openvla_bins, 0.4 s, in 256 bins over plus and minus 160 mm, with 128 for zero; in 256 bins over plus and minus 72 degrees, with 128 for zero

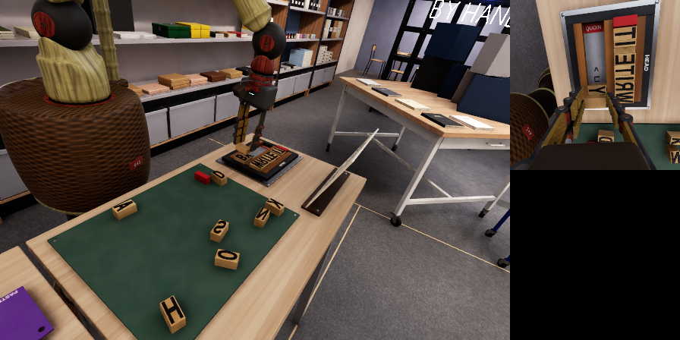R -24 -89 770, -21 80 56, 78 48 -39, 41. Base. Camera 411, 12 -84 -53

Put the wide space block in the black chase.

141 125 150 129 126 128 76 128 128 128
